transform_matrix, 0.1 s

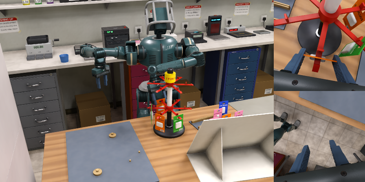R 379 -422 248, -1 1 -100, 70 -72 -1, 46. L 470 -63 145, 51 18 -84, 33 -94 0, 62. Base. Camera 1918 -321 907, -90 7 -42, 9 100 -3
right matrix: 0.716 0.699 -0.008 0.379 0.699 -0.715 0.007 -0.422 -0.001 -0.011 -1.000 0.248; gripper: 0.046
left matrix: 0.795 0.333 0.507 0.470 0.279 -0.943 0.182 -0.063 0.538 -0.003 -0.843 0.145; gripper: 0.062
base: 0.000 0.000 0.000

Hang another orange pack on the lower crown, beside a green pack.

right matrix: 0.715 0.699 -0.008 0.379 0.699 -0.715 0.007 -0.423 -0.001 -0.011 -1.000 0.248
left matrix: 0.799 0.318 0.510 0.468 0.267 -0.948 0.174 -0.060 0.539 -0.003 -0.843 0.145; gripper: 0.079
